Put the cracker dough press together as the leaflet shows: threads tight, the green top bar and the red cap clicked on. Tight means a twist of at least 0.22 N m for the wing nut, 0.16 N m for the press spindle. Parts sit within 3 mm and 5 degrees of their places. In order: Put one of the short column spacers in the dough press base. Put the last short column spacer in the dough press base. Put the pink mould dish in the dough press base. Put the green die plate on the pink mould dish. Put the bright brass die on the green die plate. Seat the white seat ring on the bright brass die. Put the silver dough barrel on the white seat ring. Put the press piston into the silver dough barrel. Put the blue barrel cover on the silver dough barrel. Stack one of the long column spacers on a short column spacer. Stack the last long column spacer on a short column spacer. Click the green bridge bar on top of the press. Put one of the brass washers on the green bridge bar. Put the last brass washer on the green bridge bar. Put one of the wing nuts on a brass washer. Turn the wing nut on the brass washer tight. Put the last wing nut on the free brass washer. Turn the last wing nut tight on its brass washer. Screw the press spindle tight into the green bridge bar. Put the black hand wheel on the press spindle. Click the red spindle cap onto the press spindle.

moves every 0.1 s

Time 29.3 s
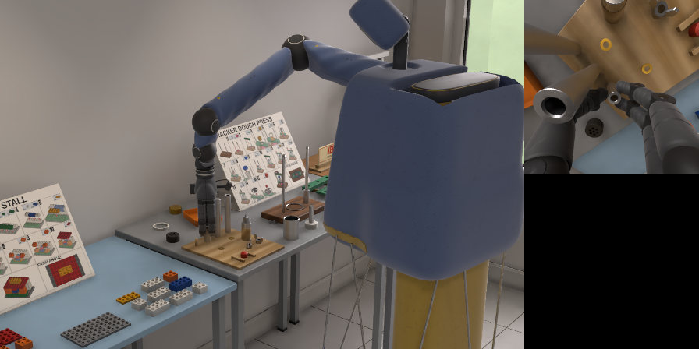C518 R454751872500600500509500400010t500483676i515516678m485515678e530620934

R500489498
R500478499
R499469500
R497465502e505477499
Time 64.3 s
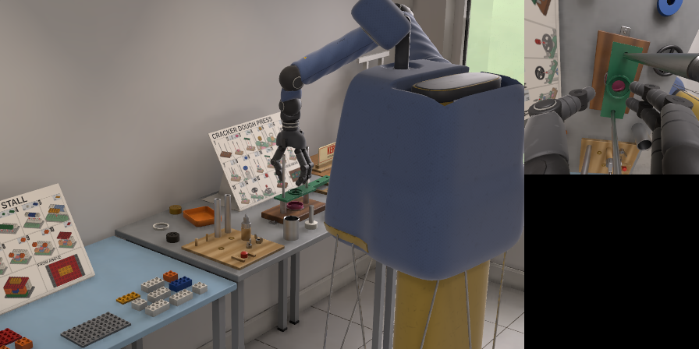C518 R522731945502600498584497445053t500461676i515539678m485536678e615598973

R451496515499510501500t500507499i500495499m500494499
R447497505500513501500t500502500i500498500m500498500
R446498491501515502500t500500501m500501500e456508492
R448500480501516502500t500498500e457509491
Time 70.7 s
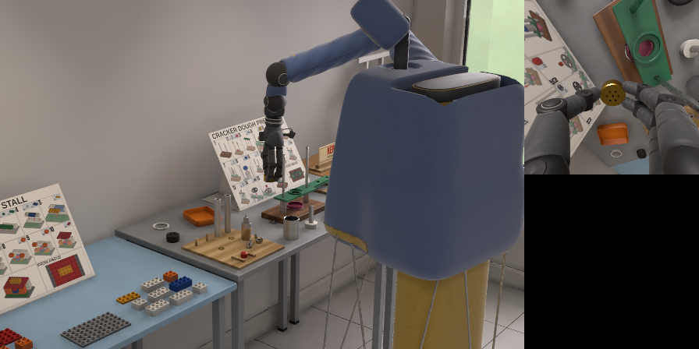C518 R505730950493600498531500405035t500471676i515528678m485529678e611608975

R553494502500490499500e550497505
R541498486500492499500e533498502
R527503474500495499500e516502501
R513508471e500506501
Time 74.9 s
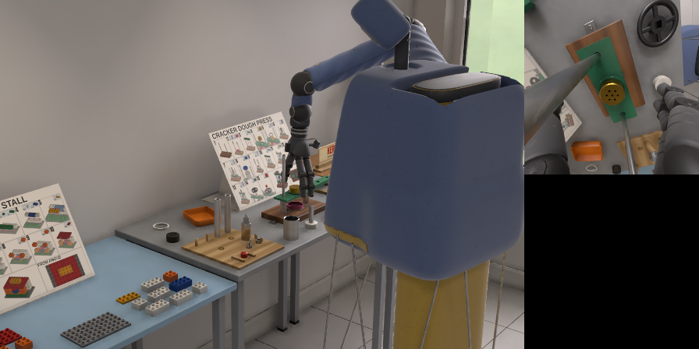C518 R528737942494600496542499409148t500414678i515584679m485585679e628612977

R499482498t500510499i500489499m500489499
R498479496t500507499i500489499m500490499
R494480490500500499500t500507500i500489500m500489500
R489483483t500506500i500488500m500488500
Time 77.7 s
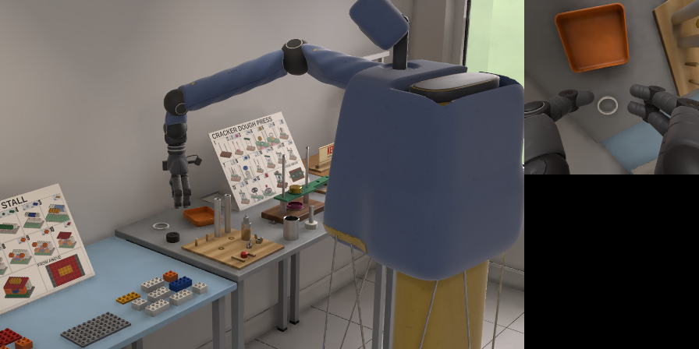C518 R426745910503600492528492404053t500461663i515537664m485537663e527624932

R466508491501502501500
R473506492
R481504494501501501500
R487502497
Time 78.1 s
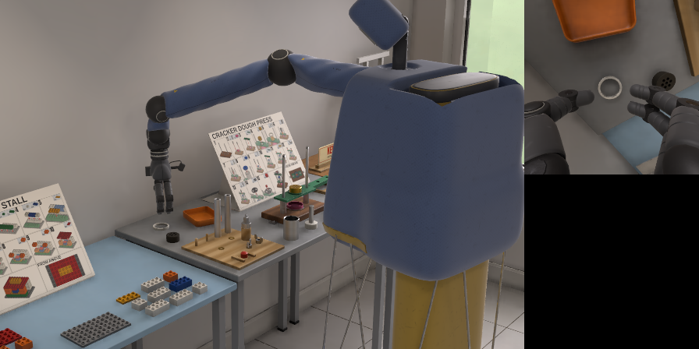C518 R413748907502600492526492404053t500461663i515537664m485537663e517630919

R494500498
hold
hold
hold
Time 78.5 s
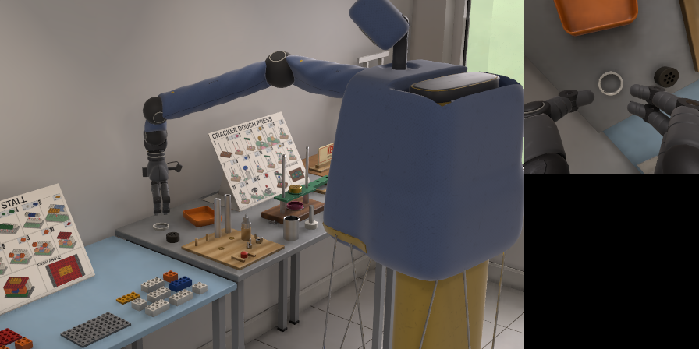C518 R412749907502600492526492404053t500461663i515537664m485537663e516631918

hold
hold
R501500500
hold
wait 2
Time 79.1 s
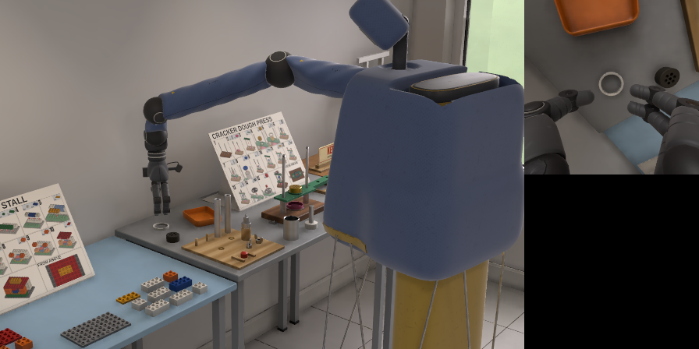C518 R412749907502600492526492404053t500461663i515537664m485537663e516631918

R501507499
R502515498
R502520497
R502520498e494514492
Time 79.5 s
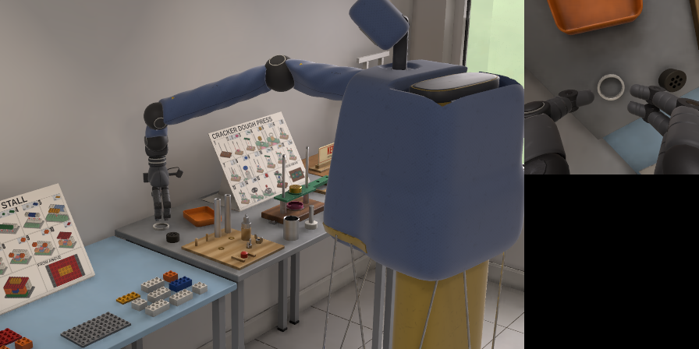C518 R412755906502600492526492404053t500461663i515537664m485537663e516635918

R501518499e495513493
R501514499t500503497i500496496m500496497e496512495
R501510499t500502500i500499500m500498500e498511496
R501504500t500504499i500498499m500497499e497507497
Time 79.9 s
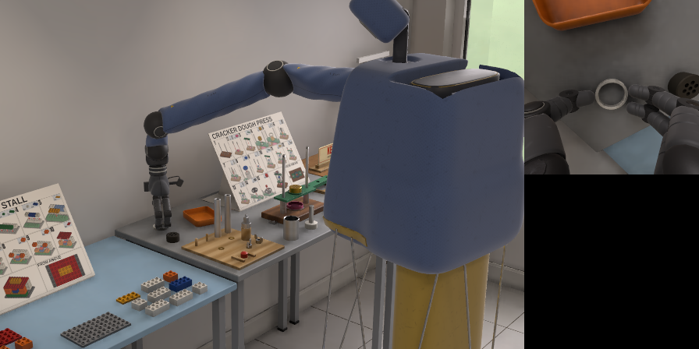C518 R412762906502600492526492404049t500463661i515535662m485535662e514638916

R501500500t500503497i500496498m500496498e498504497
R501500499t500503497i500496497e497504497
Ri500497498e497506497
Rt500501500i500501499m500501500
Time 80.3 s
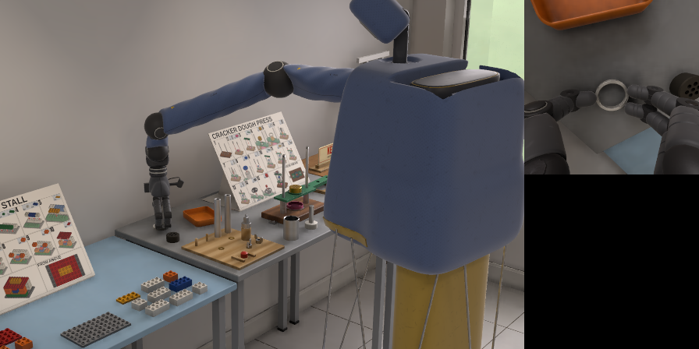C518 R412763906502600492526492404044t500466659i515533661m485531660e515639917

Ri500499499m500501500
hold
Rt500504499i500495499m500497500
hold
hold
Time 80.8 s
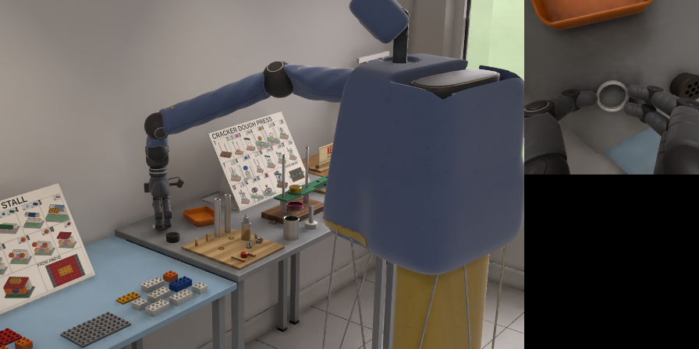C518 R412763906502600492526492404042t500467659i515533660m485530659e515639917

Rt500504499m500498500
Rt500505499i500495499m500498500
Ri500494498
Rt500505498i500493498m500498499
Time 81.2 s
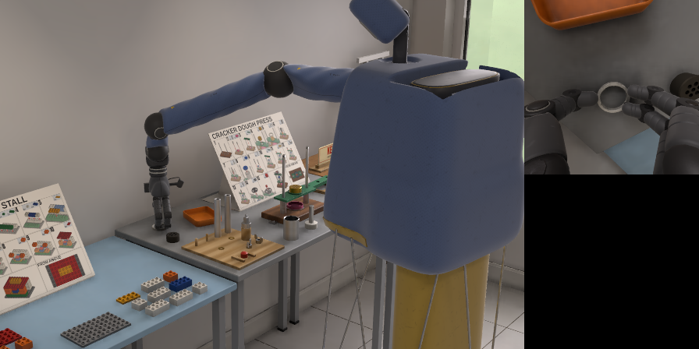C518 R412763906502600492526492404039t500468659i515533661m485528659e515639917

Rt500505498m500498499
R501494499t500503499i500494498m500499500
R502484500500501500500m500501501
R509476503500505500500t500502499
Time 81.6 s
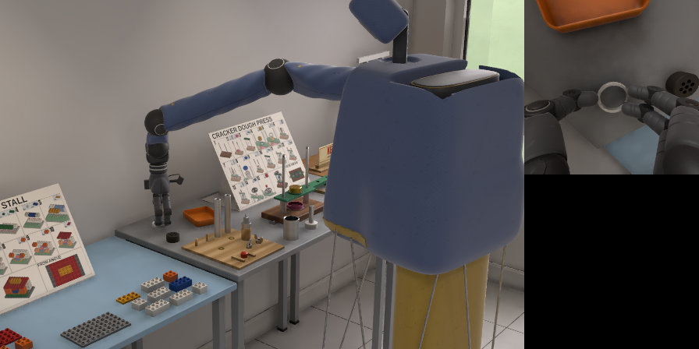C518 R413758907501600492524492403039t500468659i515533661m485527659e515637918

R521475507500511499500
R532479511500517499500
R540484515500521500500t500504499
R545487516499523500500i500494498m500499499
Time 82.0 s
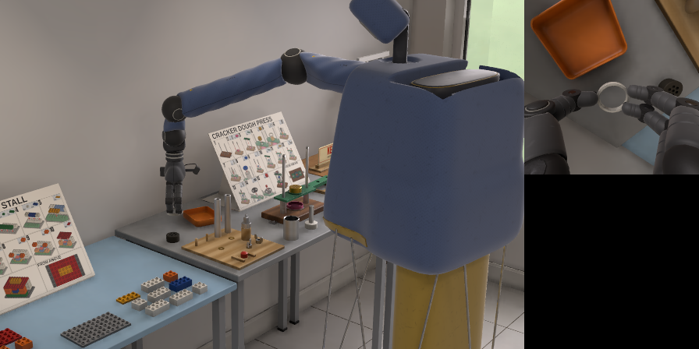C518 R428750913499600493497493400039t500468659i515532661m485527659e528631934

R545487516499524499500t500505498e542499542
R544486516499524499500t500506498i500493498m500498499e539488534
R545486515499525499500i500492498e538484530
R545487515499525499500e541491530
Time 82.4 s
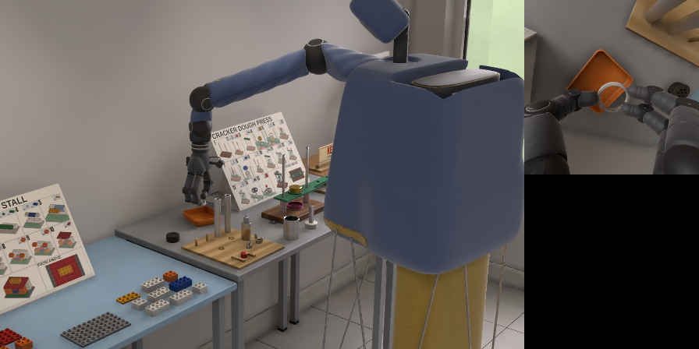C518 R447744920496600493460492409038t500469659i515533661m485526658e548626952

R545487515499524499500t500506498i500491497m500498500
R545489516499524499500e541499525
R544487516500524499500e540485521
R544486515500524499500e539484518
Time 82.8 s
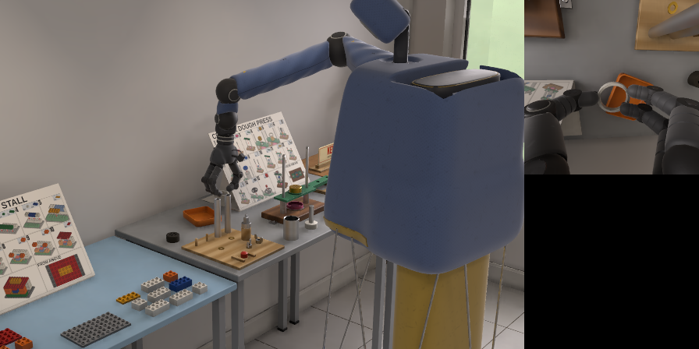C518 R467739928493600495430492429037t500469659i515533661m485524658e568622964

R544486514499524499500e543492519
R544487515499524499500
R544486516500524499500
R544487515500525498500e541488512
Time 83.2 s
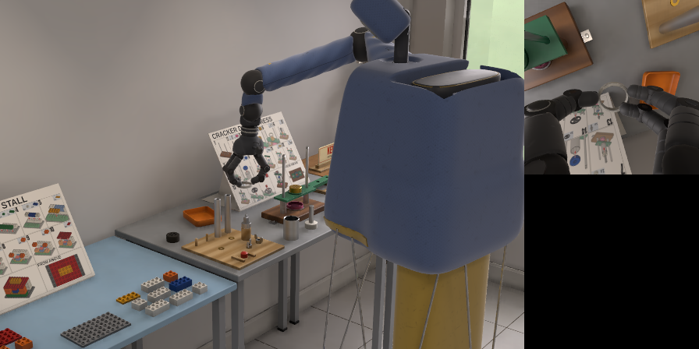C518 R487733935492600497409491460037t500469659i515533661m485524658e589619972

R544487514500525499500e540478508
R544488513500524499500e543487509
R545490513499524499500e545498509
R545494511499525499500e545501508
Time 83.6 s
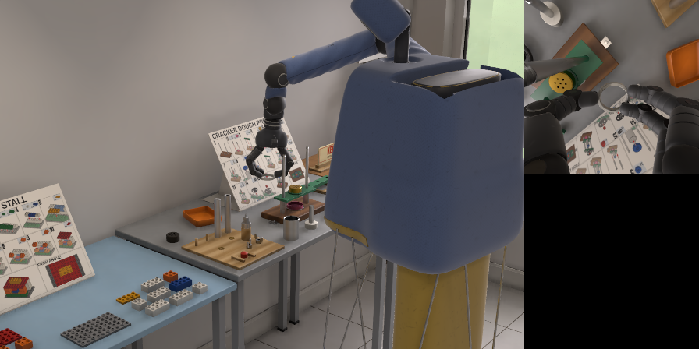C518 R506729942491600500400491498037t500469659i515533661m485524658e608613976

R545497507500525499500e542501506
R543501504500524499500e536492502
R541507501500523499500e532493501
R533510500500519499500
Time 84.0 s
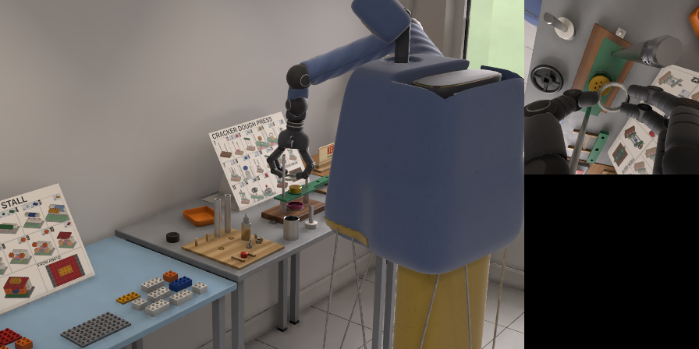C518 R525731944492600503406491533037t500469659i515533661m485524658e625611978

R523510501500513499500
R513507500500507499500
R505502499500503499500t500505498m500501500
Rt500503499i500493498m500502501
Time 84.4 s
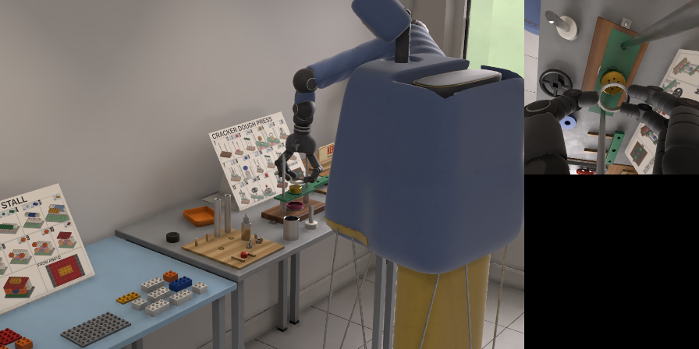C518 R530734945493600503410492543037t500469659i515533661m485524658e631613979

Rt500502499m500503501
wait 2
Ri500494498
R499499498
hold
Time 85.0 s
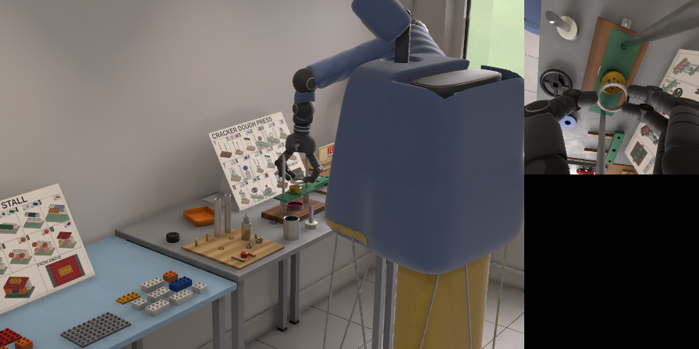C518 R530734944493600503410492543039t500468659i515532661m485527659e630613979

R499498498
hold
hold
hold
R499500497
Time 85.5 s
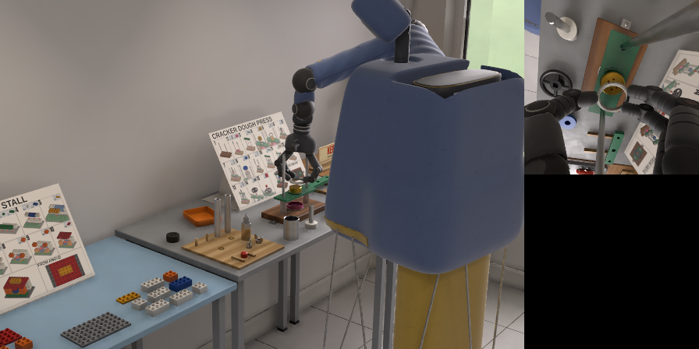C518 R530734944493600503410492543039t500468659i515532661m485527659e630613979

R498500495
R497500494
R497500493
R498500493
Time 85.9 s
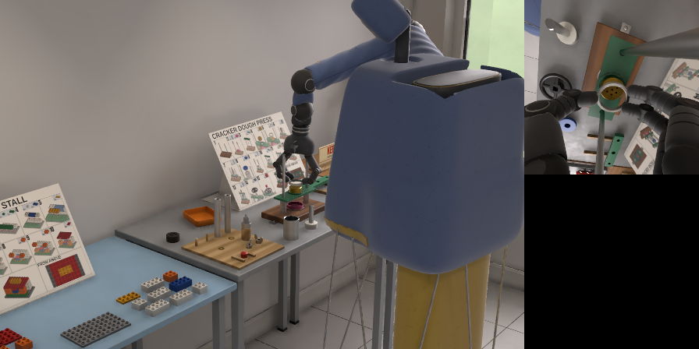C518 R529735942493600503410493543039t500468659i515532661m485527659e628614979

R498500495
R498500496500500499500
R499500496
R499501496
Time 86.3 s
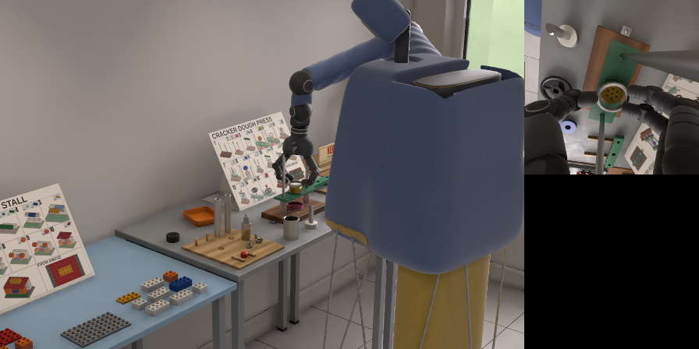C518 R528736941494600503410493543039t500468659i515532661m485527659e626614979

R499501496501500500500
R499501497
R500502498
R500503499
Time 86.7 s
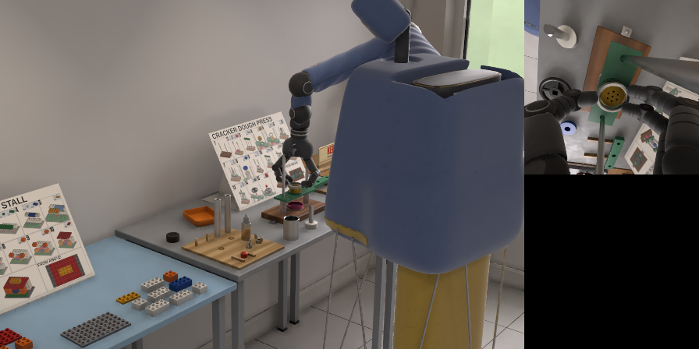C518 R528737940494600504410493542039t500468659i515532661m485527659e625615979

R500504499
R500504499e500502500
R500504499
R500503498
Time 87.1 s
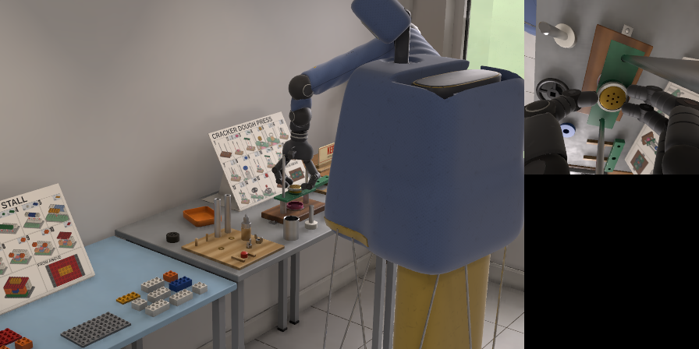C518 R528739940494600504410493542039t500468659i515532661m485527659e624615979

R500504499t500504499
R500505499t500505498
R501498498i500494497m500499501
R501497498
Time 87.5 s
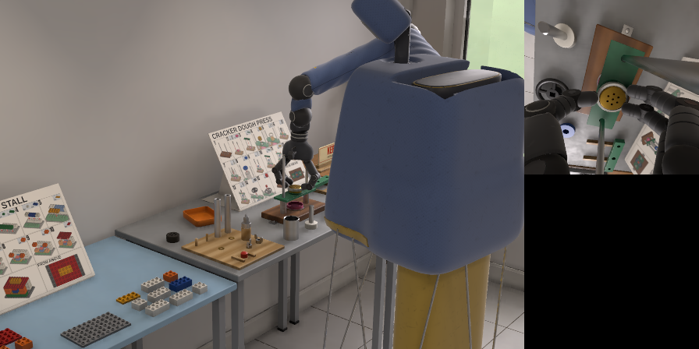C518 R528739940494600504410493542039t500468659i515532661m485527658e624616979

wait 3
R500499499
R500500499
R500502499
R501504499
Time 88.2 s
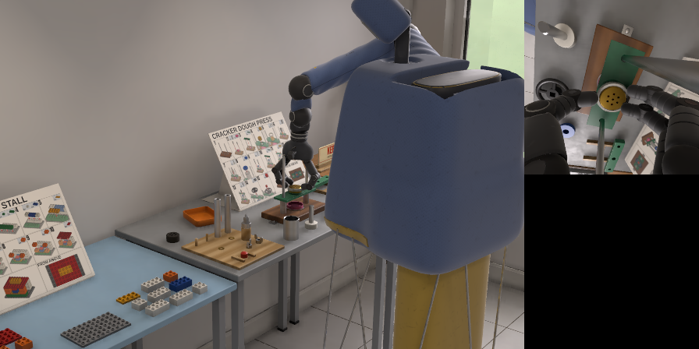C518 R528739940494600504410493542038t500468659i515532661m485526658e624616979

R501505499t500506498i500492498
R500498499t500507497i500492497m500499501
hold
Rt500507497i500491497m500499501
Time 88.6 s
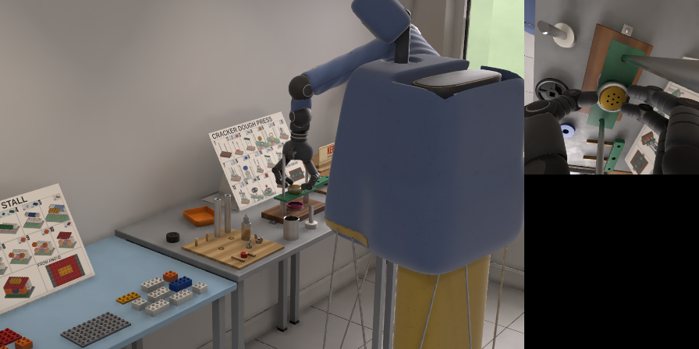C518 R528739940494600504410493542038t500468659i515532661m485525658e624616979

hold
hold
hold
R500492498t500505498i500493497m500501501
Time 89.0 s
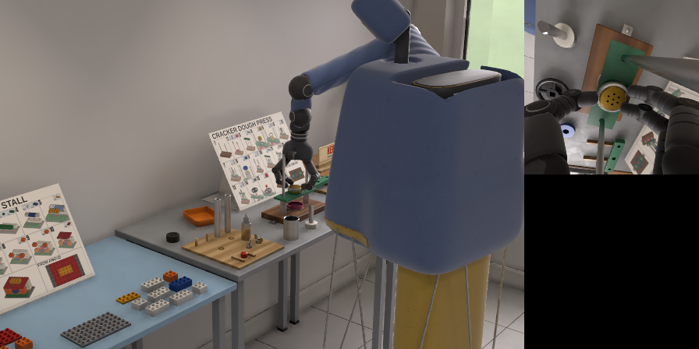C518 R528739940494600504410493542037t500468659i515532661m485525658e624616979

R501486500
R504485507499500500500t500504499m500502501
R506489512499500501500t500503499i500494498
R505494509
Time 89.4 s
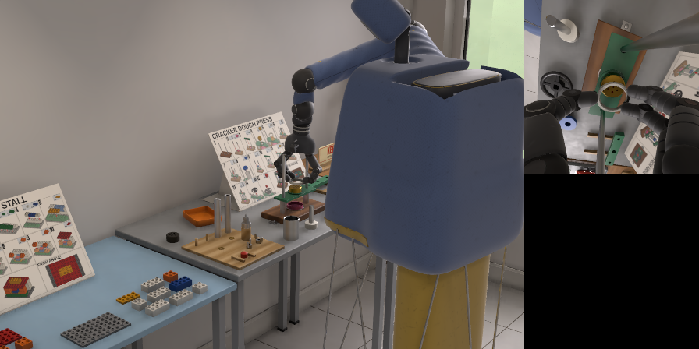C518 R530734944493600503410493543038t500468659i515532661m485526659e630614979

hold
hold
hold
hold
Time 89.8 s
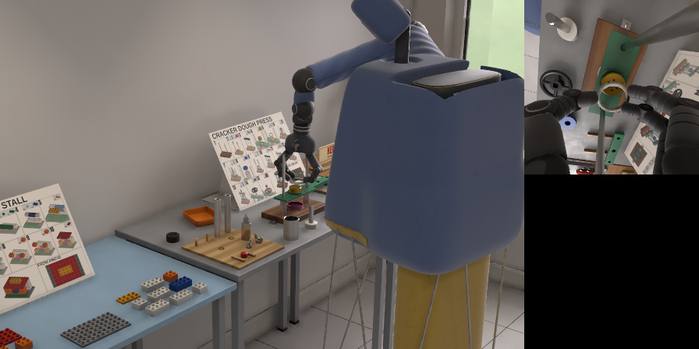C518 R530734944493600503410493543038t500468659i515532661m485526659e630614979

hold
R500499498
R498499496501500499500
R497500494
R497500494501500499500
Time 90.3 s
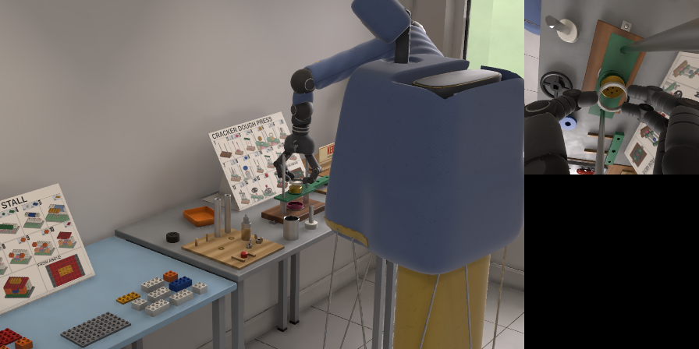C518 R529735943494600504410493543038t500468659i515532661m485526659e628614979

R498500494501500499500
R498500494501500499500
R498501494
R498501495
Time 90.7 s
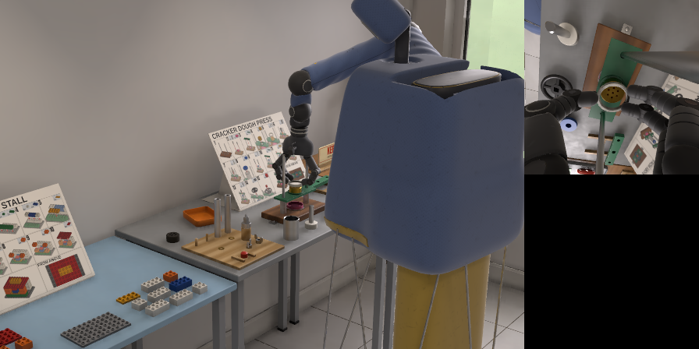C518 R528735941495600505410494542038t500468659i515532661m485526659e625614978

R499500496501500499500e496498500
R499501497e496499500
R499503498e500503501
R500504499e501505501
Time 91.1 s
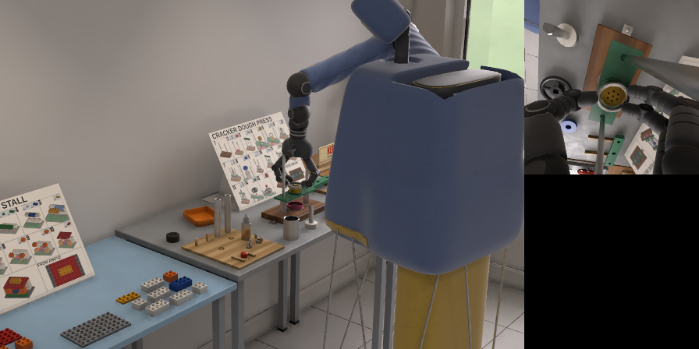C518 R528737940496600505410494542038t500468659i515532661m485526659e622614978

R500503499e501505501
R500503499e501506501
R500504499e502505501
R500504498e502504501
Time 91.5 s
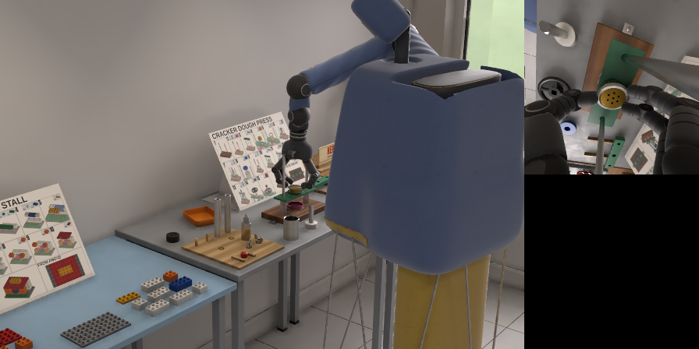C518 R528739940496600505410494542038t500468659i515532661m485526659e622615978

R500498499t500505498i500494498e503502501
hold
hold
Rm500499500
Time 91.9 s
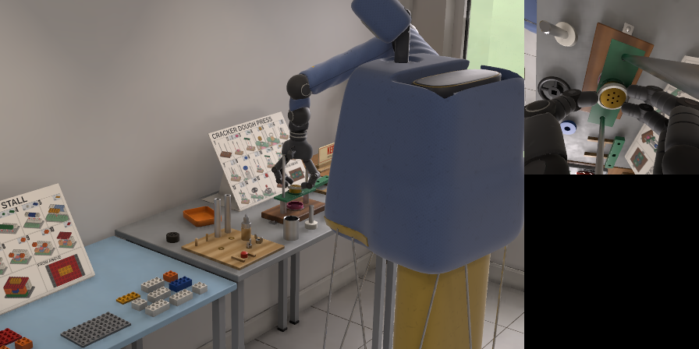C518 R528738940496600505410494542038t500468659i515532661m485527659e622615978

hold
hold
Rt500504498i500495498m500501500
R500501498
R500503498
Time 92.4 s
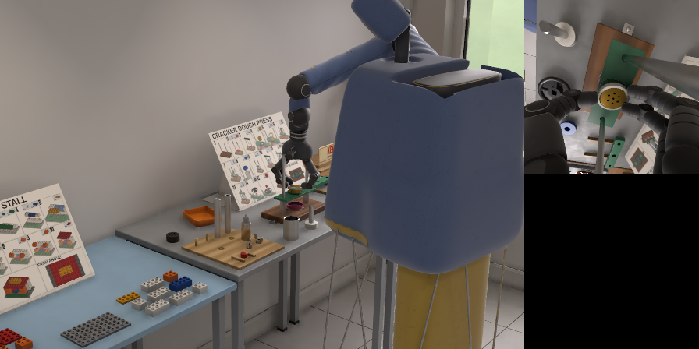C518 R528739940496600505410494542038t500468659i515532661m485527659e622615979

R500503498t500503499
R500504498t500504499i500494498
R500505498i500493498m500499501
R500498499t500505498
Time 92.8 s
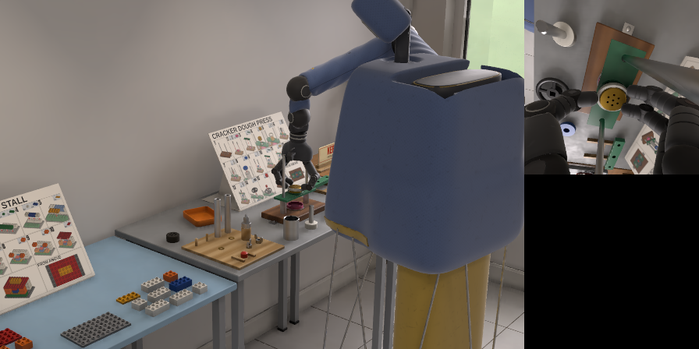C518 R528740940496600506410494542038t500468659i515532661m485526657e622616979

Rt500506498
hold
hold
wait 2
R500493498499500500500i500492497m500499500
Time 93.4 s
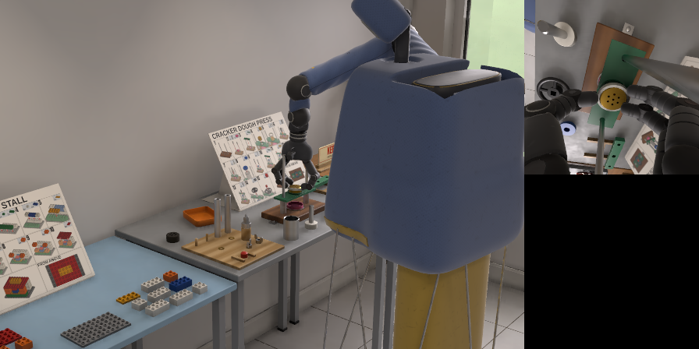C518 R528739940496600505410494542038t500468659i515532661m485526659e622616979

R501487500t500507497m500498500
R504486506498500502500t500504498i500493497m500501500
R507490512498500503500t500503499i500494498
R506494509
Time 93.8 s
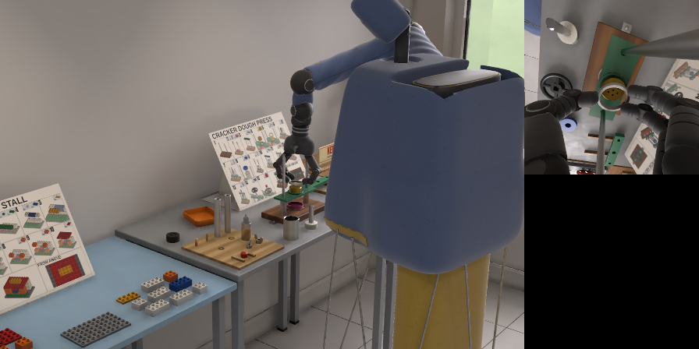C518 R529735943493600503410493542038t500469659i515532661m485526659e630615979

R502497502499500500500
hold
hold
hold
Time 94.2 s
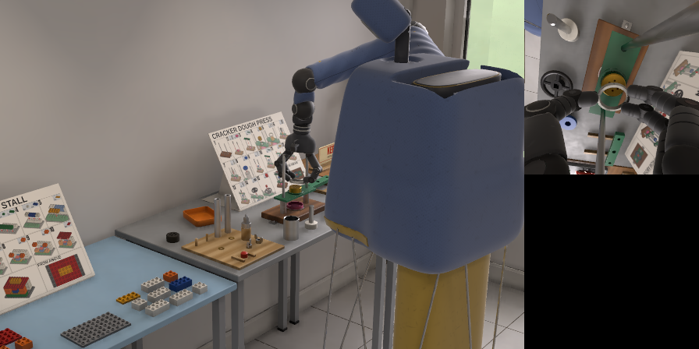C518 R530734944493600502410493542038t500469659i515532661m485526659e631615979

hold
hold
R499499498501500500500
R498499496503500499500
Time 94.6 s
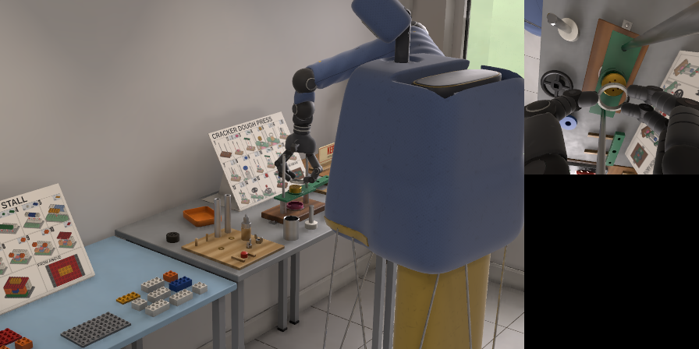C518 R530734944493600502410493543038t500469659i515532661m485526659e630615979

R497500494504500497500
R497500493505500497500e479493498
R497500494506500497500e475488496
R497499494506500497500e474486495
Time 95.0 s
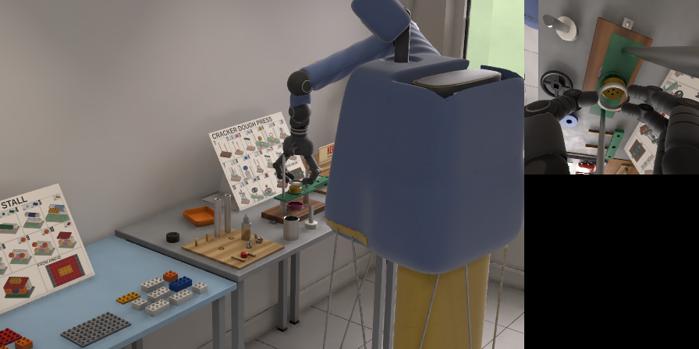C518 R529735942497600508410493542038t500469659i515532661m485526659e621611978

R497500494505500497500e476487495
R498500494504500497500e478488495
R499501495504500498500e483493496
R499501496503500499500
